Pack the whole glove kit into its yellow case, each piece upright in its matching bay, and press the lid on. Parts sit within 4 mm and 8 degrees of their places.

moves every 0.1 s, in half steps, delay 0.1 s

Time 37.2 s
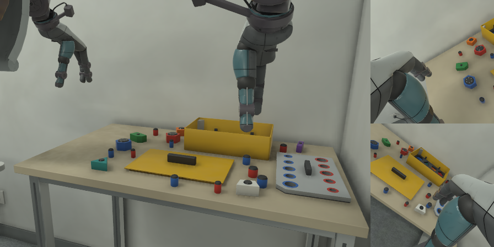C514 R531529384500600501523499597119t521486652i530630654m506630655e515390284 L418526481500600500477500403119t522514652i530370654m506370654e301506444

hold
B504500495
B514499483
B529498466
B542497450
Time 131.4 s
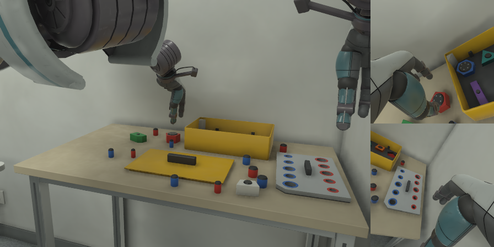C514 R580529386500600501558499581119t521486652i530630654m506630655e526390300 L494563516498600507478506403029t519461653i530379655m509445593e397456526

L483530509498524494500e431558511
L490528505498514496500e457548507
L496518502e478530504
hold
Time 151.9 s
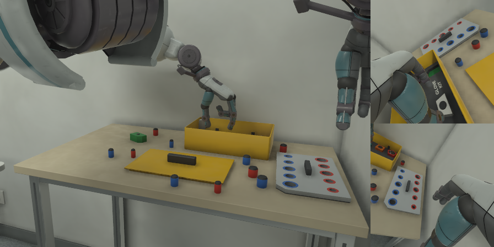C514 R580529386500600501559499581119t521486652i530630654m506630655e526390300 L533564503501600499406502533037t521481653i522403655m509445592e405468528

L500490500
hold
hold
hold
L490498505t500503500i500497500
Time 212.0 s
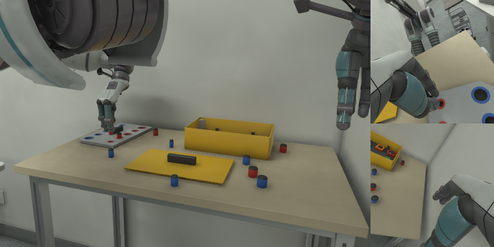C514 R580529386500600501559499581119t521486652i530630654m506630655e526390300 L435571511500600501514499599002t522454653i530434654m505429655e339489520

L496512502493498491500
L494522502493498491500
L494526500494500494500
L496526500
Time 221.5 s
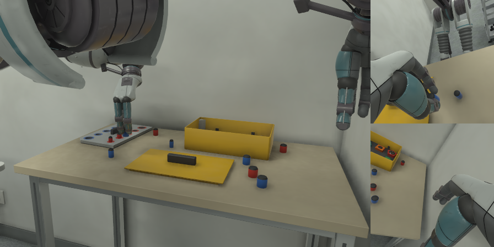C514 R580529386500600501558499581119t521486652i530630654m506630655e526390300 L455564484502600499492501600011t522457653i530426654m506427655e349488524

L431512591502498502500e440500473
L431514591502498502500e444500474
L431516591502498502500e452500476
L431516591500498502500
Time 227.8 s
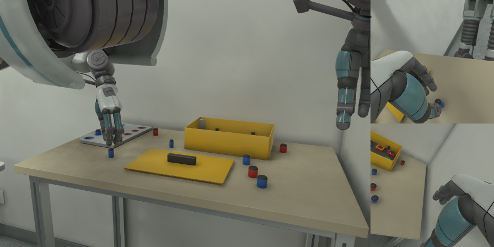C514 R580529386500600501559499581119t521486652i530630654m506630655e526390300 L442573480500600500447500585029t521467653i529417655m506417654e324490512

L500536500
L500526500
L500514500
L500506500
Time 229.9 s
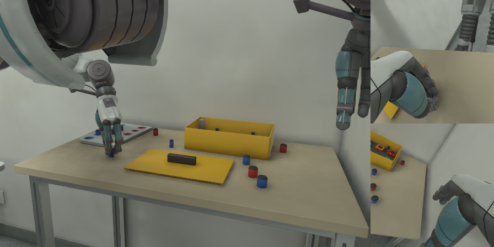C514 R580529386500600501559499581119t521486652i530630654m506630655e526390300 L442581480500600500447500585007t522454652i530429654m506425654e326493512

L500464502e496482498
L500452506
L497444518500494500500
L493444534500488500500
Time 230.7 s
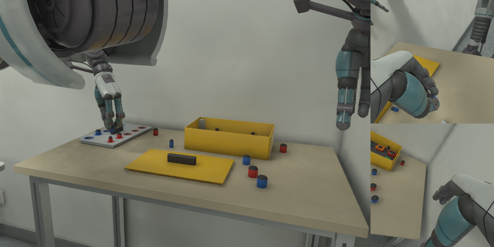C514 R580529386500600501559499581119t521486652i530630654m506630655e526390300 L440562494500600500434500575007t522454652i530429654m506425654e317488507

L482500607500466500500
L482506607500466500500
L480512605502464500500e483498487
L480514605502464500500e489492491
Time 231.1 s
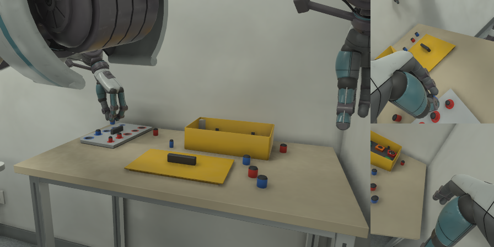C514 R580529386500600501559499581119t521486652i530630654m506630655e526390300 L436562516500600499418500557007t522454652i530429654m506425654e312488503

L482518605502466500500
L482520605502466500500
L483524599502468500500
L483524593502470500500
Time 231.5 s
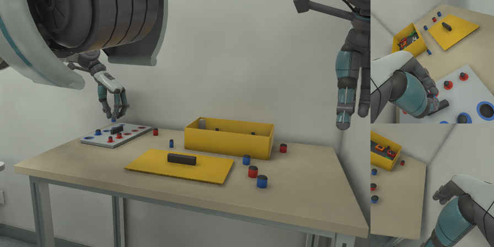C514 R580529386500600501559499581119t521486652i530630654m506630655e526390300 L432566538500600499406500534007t522454652i530429654m506425654e311488502

L486522579502474500500
L489520563502478500500
L493514546502484500500
L496510530502490500500
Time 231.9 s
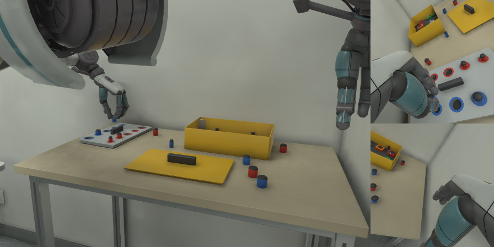C514 R580529386500600501559499581119t521486652i530630654m506630655e526390300 L429570554500600499401500517007t522454652i530429654m506425654e312489503

L499506514
hold
L500500500502500500500
hold
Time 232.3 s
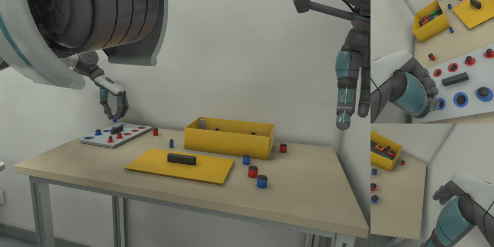C514 R580529386500600501559499581119t521486652i530630654m506630655e526390300 L428571557500600500401500514007t522454652i530429654m506425654e313489504

hold
L498506498504500496500
L496514496506500494500
L496520496506500494500
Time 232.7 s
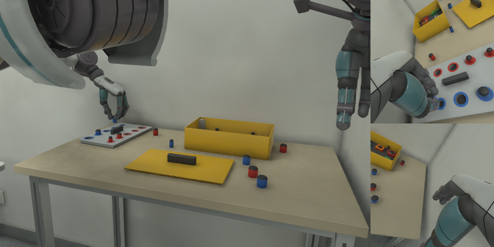C514 R580529386500600501559499581119t521486652i530630654m506630655e526390300 L428572557502600502401501514007t522454652i530429654m506425654e312489503

L498522498504500496500
L498524500t502491497m500505498
L498522500
L500518500
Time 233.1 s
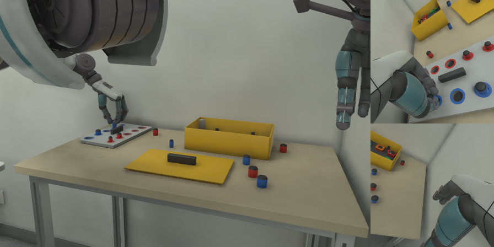C514 R580529386500600501559499581119t521486652i530630654m506630655e526390300 L428577556504600504401503514007t522454652i530429654m506425654e311490502

L500516500
L500512500
hold
hold
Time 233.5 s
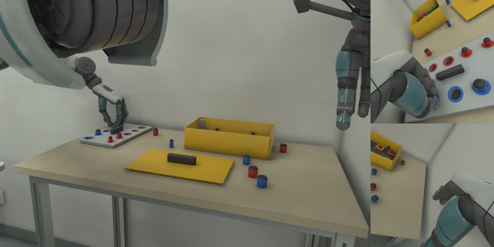C514 R580529386500600501559499581119t521486652i530630654m506630655e526390300 L428580556504600504401503514006t523454652i530430654m506425654e312491502

hold
Lt500496499i500502499m500502499
Lt500501500i500501500m500501500
Li500499500m500499500
hold
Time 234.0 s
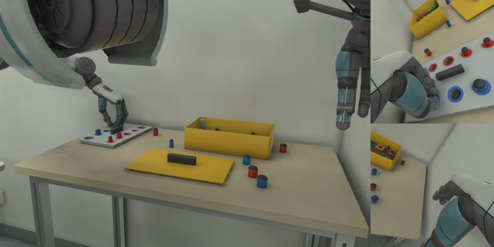C514 R580529386500600501559499581119t521486652i530630654m506630655e526390300 L428580556504600505401503514008t523455653i530429654m506425654e312491502

Lt500500499i500498500m500499500
Lt500501500i500498500m500499500
Lt500506500i500494500m500495500
Lt499510501i500489500m500490500
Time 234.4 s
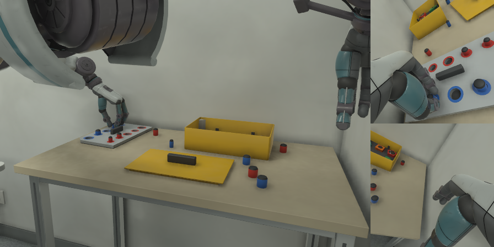C514 R580529386500600501559499581119t521486652i530630654m506630655e526390300 L428580556504600505401503514011t523456652i530427654m506423654e312491502

Li500491500m500492500
Lm500497500
Lt500503500m500501500
hold
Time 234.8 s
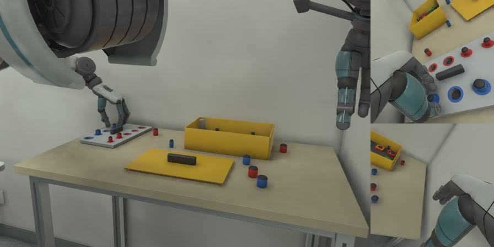C514 R580529386500600501559499581119t521486652i530630654m506630655e526390300 L428580556504600505401503514029t522465653i530418654m506415654e312491502

L500494500t500501500
L500482500
L502466496
L509454491500498500500e492482495
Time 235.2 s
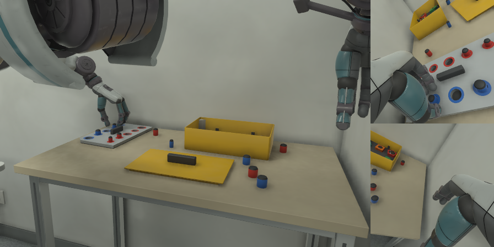C514 R580529386500600501559499581119t521486652i530630654m506630655e526390300 L428578556504600505401503514030t522467653i530417654m506416654e311491502

L522448478500494500500e494482496
L541446461500490500500
L558456442500488502500
L571466429500486502500
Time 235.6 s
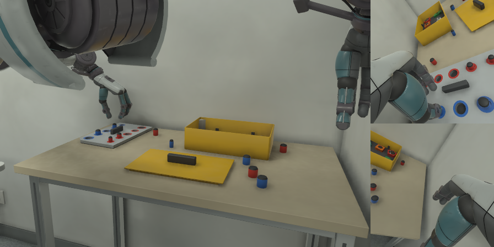C514 R580529386500600501559499581119t521486652i530630654m506630655e526390300 L432568552503600505401503510030t522467653i530417654m506416654e310488501

L578476420498484500500
L582482418498482500500
L582486418498482500500e538488531
L582492418500482500500e545488535
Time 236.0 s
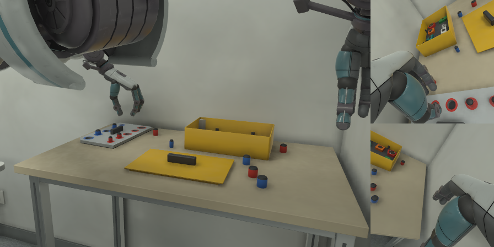C514 R580529386500600501559499581119t521486652i530630654m506630655e526390300 L448562536502600505400502498030t522467653i530417654m506416654e315487505

L582494418500482498500e555492538
L582498418498482498500e569494543
L582500418498482500500
L580502418498482500500
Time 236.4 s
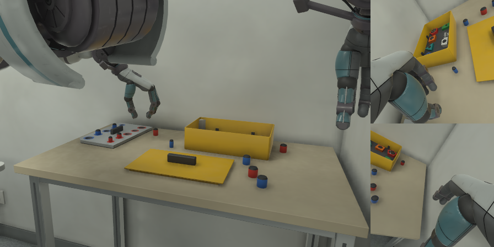C514 R580529386500600501559499581119t521486652i530630654m506630655e526390300 L466561519501600505401502485030t522467653i530417654m506416654e327485513

L582500418498482500500
L580504418498482500500e611510544
L582504418500482498500e619512541
L582506418500482498500e628518536
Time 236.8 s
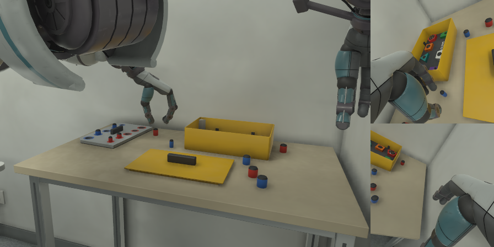C514 R579529386500600501559499581119t521486652i530630654m506630655e526390301 L483561502500600503404501472030t522467653i530417654m506416654e348486523

L582508418500482500500e636520532
L580506420500482500500e643520523
L580508418498482500500e647522513
L582510418498484500500e650524503
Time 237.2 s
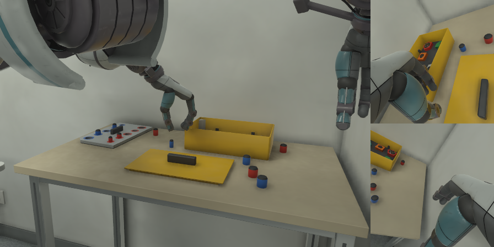C514 R580529386500600501559499581119t521486652i530630654m506630655e526390300 L500562485500600503408501460030t522467653i530417654m506416654e376490530

L582510418500484500500e653524493
L582510420500482500500e650528483
L580510418500482500500e648526473
L580512418500482500500e645526463
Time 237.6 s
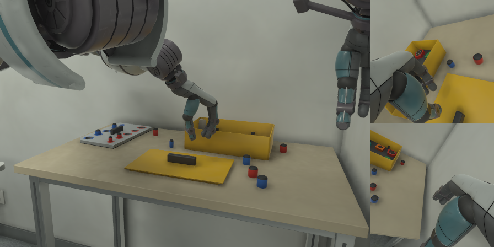C514 R580529386500600501559499581119t521486652i530630654m506630655e526390300 L515564469500600502413501450030t522467653i530417654m506416654e407495529

L580512418500484498500e640522454
L582512420500484498500e635526444
L580514420500482500500e627528439
L580512420500482500500e619524435
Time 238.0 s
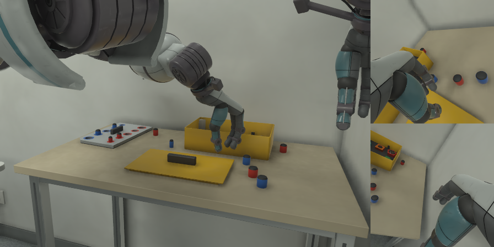C514 R580529386500600501559499581119t521486652i530630654m506630655e526390300 L534567450500600501422501438030t522467653i530417654m506416654e437500520

L576512425500484498500e605522434
L565512437500486498500e585522438
L548508451500490498500e562518450
L533504466500494498500e543510463
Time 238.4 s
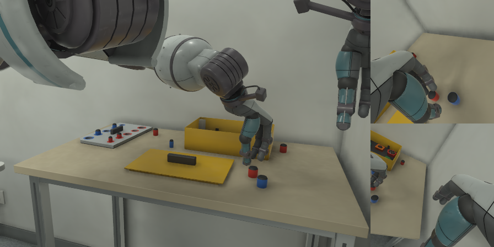C514 R580529386500600501559499581119t521486652i530630654m506630655e526390300 L550570435500600500430500429030t522467653i530417654m506416654e459506506

L520504479500496498500
L509502493
hold
hold
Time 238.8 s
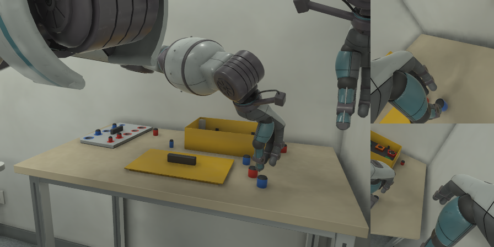C514 R580529386500600501559499581119t521486652i530630654m506630655e526390300 L555570430500600501432501426030t522467653i530417654m506416654e465507500

hold
L498512498t500505500i500495500m500496500
L496526498
L498538498
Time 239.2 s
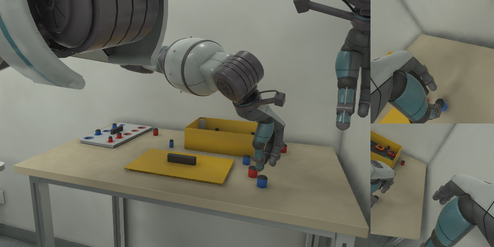C514 R580529386500600501559499581119t521486652i530630654m506630655e526390300 L555571430501600501432501426032t522468653i530416654m506415654e465508500

L500540500e498518498
L500536500e498514498
L498528500498502500500e496512500
L498514498
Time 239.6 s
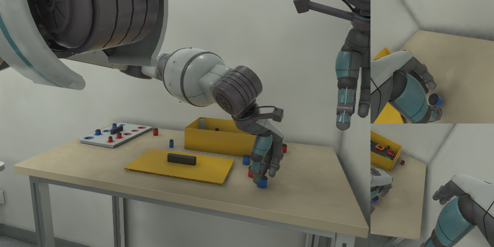C514 R580529386500600501559499581119t521486652i530630654m506630655e526390300 L555578429500600501432501426039t521472653i530412654m506412654e465512500

L500506500500500500500
hold
L500500500
Lt500498500m500501500
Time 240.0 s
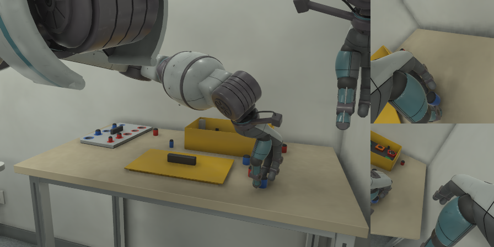C514 R580529386500600501559499581119t521486652i530630654m506630655e526390300 L555581429501600500432500427039t521472653i530412654m506412654e465513500

Lt500495500i500503500m500504500
Lt500495500
Lt500496500m500504500
Lt500496500i500503500m500504500
Lm500504500
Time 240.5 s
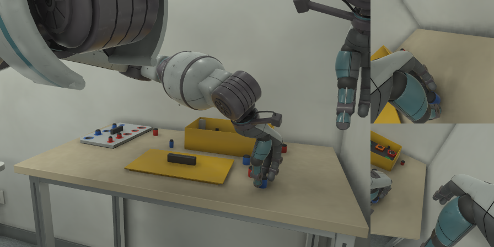C514 R580529386500600501559499581119t521486652i530630654m506630655e526390300 L554581429501600500432500427031t522467653i530415654m506416654e465513500

Lt500497500i500503500m500504500
Lt500497500i500503500m500504500
Lt500497500m500504500
Lt500496500i500503500m500504500
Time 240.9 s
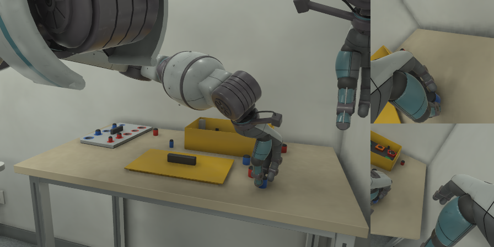C514 R580529386500600501559499581119t521486652i530630654m506630655e526390300 L554581429501600500432500427023t522463653i530418654m506421654e465513500

Lt499501500i500503500m500499500
Li500503501
Li500503501
Li500505500
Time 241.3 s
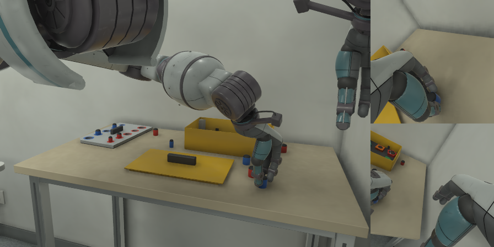C514 R580529386500600501559499581119t521486652i530630654m506630655e526390300 L554581429501600500432501427022t521464653i530421654m505422654e465513500

Li500507500
Lt501495499i500503499m500501500
Lt501490498i500504498m500503499
hold
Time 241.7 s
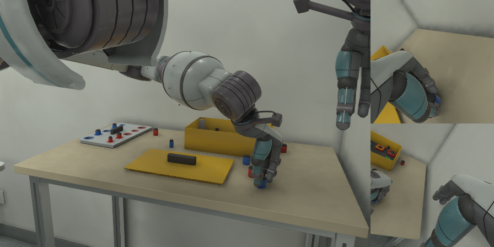C514 R580529386500600501559499581119t521486652i530630654m506630655e526390300 L554581429501600500432501427021t521465653i530425655m506421654e465513500

L500498500i499505498
L500488500t501491498i499507498m500503499
L500478500t501489497i499508498
L496464504500498500500
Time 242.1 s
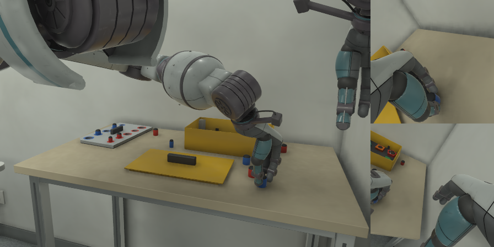C514 R580529386500600501559499581119t521486652i530630654m506630655e526390300 L554580429501600500432500427018t521462653i530424655m505423654e465512500

L489450507500496500500m501503499e495472512
L475440518500492500500
L456436529500486502500
L435442541500478502500t502488497i500509497m500504499e463470535
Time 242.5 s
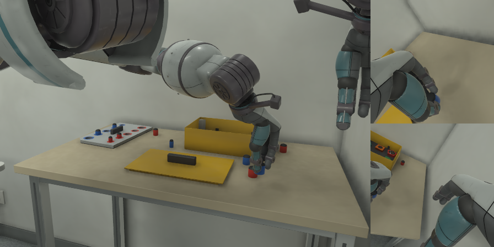C514 R580529386500600501559499581119t521486652i530630654m506630655e526390300 L552570431501600500434501425018t521462653i530424655m506423654e463508502

L422450552500472502500t502487497i500510497e459434541
L413464560500470502500t502485496i500511496m500505498e455404543
L409472561502468502500e453398539
L407482561502468502500t502484495e447414536
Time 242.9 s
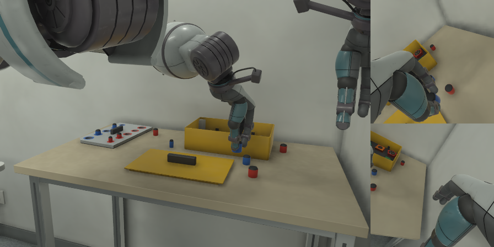C514 R580529386500600501559499581119t521486652i530630654m506630655e526390300 L537560441501600500449500414017t521461653i530425655m506423654e455495510

L405488561500468502500e444408530
L405494563500468502500e444394522
L405494563500466502500e445386514
L405500563500466504500e436428519
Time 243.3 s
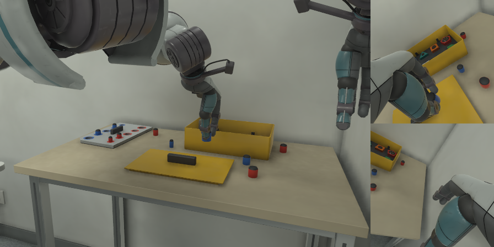C514 R580529386500600501559499581119t521486652i530630654m506630655e526390300 L520557452502600500467501406017t521461653i530425654m506423654e443476517

L405500563500468504500e424472528
L403506563500468504500e417500532
L405506565500466502500e412506530
L405508563502466502500e410510529
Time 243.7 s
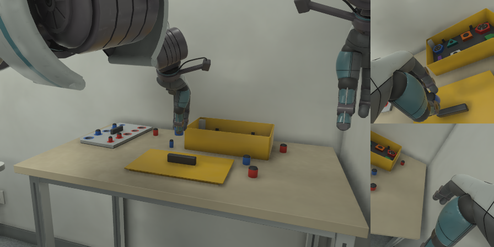C514 R580529386500600501559499581119t521486652i530630654m506630655e526390300 L498557466501600500492500400017t521461653i530425654m506423654e427467523

L405510561502468502500e404508523
L405512561500468502500e398508520
L407512563500468502500e393510516
L405516561500468502500e391514512
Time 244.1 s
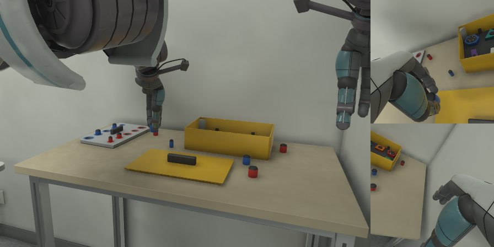C514 R580529386500600501559499581119t521486652i530630654m506630655e526390300 L478559479501600500515500401017t521461653i530425654m506423654e406469528

L407516561502468502500e393514506
L405516561502468502500e390516500
L407516561502468502500e386514496
L407518559500468502500t502487496i499509497e382516489
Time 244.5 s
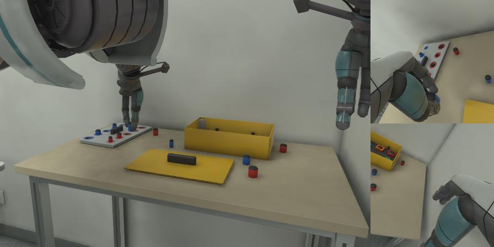C514 R580529386500600501559499581119t521486652i530630654m506630655e526390300 L461562491501600500535500406017t521461653i530425654m506423654e382472529

L407518559500468500500t502486496i499510497e383516481
L407518561502468500500t502487496i499509497e388514476
L409520559502468502500t502489498i500508498m500503499e390518474
Re498498502 L411518558500470502500t502488497m500504499e398520466
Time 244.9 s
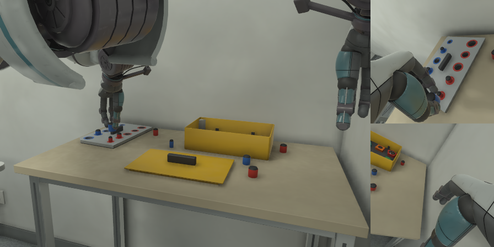C514 R580529386500600501558499581119t521486652i530630654m506630655e526390300 L439566505501600500558500419017t521461653i530425655m506423654e357475526

L416520554500472500500t502486496i500510497e403526463
Re504500498 L428516549502474500500t502488496i499509497e418526466
L441516538502480502500t502486496i499510497m501505498e440520473
Re504500496 L458510529502486502500t502488497i499509497m501504498
